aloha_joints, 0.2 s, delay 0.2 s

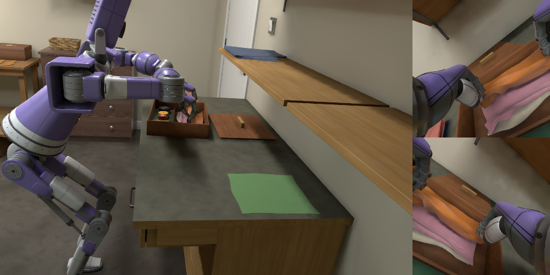R joints 125 1 -96 104 44 -98 106, 497 125 77, 18 -1 -98, 98 -6 18, 0, tips 16 49 121, 20 56 125, 4 54 124, -13 51 122. L joints 98 85 -68 126 53 -52 48, 511 314 79, 17 -2 -99, -98 7 -17, 0, tips 17 -47 121, 21 -61 126, 4 -57 125, -13 -54 122. Torso joints 314. Base. Camera 355 -1345 585, 15 91 -38, 99 -12 9
[1.705, 1.490, -1.187, 2.192, 0.931, -0.905, 0.836, 0.00, 0.017, -0.047, 0.121, 0.021, -0.061, 0.126, 0.004, -0.057, 0.125, -0.013, -0.054, 0.122, 2.178, 0.012, -1.675, 1.818, 0.774, -1.711, 1.850, 0.00, 0.016, 0.049, 0.121, 0.020, 0.056, 0.125, 0.004, 0.054, 0.124, -0.013, 0.051, 0.122, 0.314, 0.000, 0.000, 0.000]

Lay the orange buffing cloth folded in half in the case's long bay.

[1.625, 1.563, -1.235, 2.264, 0.779, -0.807, 0.953, 0.01, 0.017, -0.061, 0.114, 0.020, -0.045, 0.120, 0.005, -0.051, 0.122, -0.013, -0.054, 0.122, 2.128, -0.015, -1.724, 1.871, 0.716, -1.765, 1.937, 0.01, 0.018, 0.062, 0.114, 0.020, 0.041, 0.119, 0.004, 0.051, 0.122, -0.013, 0.051, 0.122, 0.314, 0.000, 0.000, 0.000]
